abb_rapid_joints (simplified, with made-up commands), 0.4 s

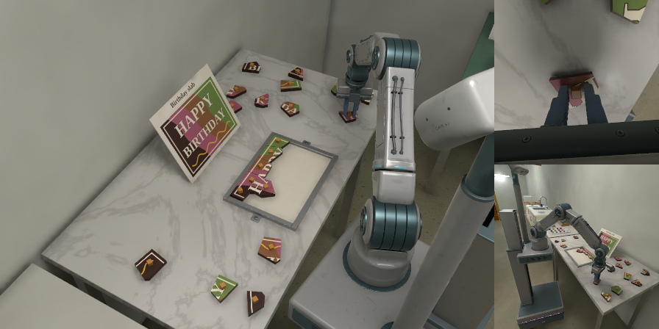R joints 58 51 6 79 -6 51 8, 422 -493 28, 0 0 -100, -84 -54 0, 19. Torso joints 542. Base. Camera -106 705 1124, 43 -53 -73, -78 -63 0
MoveAbsJ [57.6,50.6,6.4,78.9,-6.4,50.8,8.0], v10, fine, tool0;
g_MoveTo 19.3;
Set_torso [541.8];
Set_base [0.0,0.0,0.0];

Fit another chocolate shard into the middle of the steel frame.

MoveAbsJ [57.6,50.6,6.4,78.9,-6.3,50.9,8.0], v10, fine, tool0;
g_MoveTo 11.3;
